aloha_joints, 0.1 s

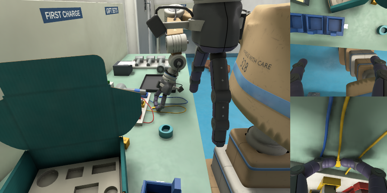R joints 106 28 -119 126 -61 -28 81, 397 -190 -1, 40 9 -91, -21 98 1, 7, tips 0 -12 128, 0 11 129. L joints 157 29 -119 113 -76 52 -104, 319 241 273, 0 0 -100, 0 -100 0, 126, tips 0 75 146, 0 -74 147. Torso joints 394. Base. Camera 397 482 419, 6 -88 -47, -100 -4 -5
[2.743, 0.508, -2.071, 1.975, -1.325, 0.908, -1.812, 1.00, 0.000, 0.075, 0.146, 0.000, -0.074, 0.147, 1.842, 0.495, -2.075, 2.199, -1.064, -0.489, 1.414, 0.05, 0.000, -0.012, 0.128, 0.000, 0.011, 0.129, 0.394, 0.000, 0.000, 0.000]

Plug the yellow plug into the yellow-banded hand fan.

[2.743, 0.508, -2.071, 1.975, -1.325, 0.909, -1.811, 1.00, 0.000, 0.075, 0.146, 0.000, -0.074, 0.147, 1.860, 0.520, -2.054, 2.193, -1.060, -0.427, 1.430, 0.00, 0.000, 0.005, 0.116, 0.000, -0.016, 0.109, 0.394, 0.000, 0.000, 0.000]
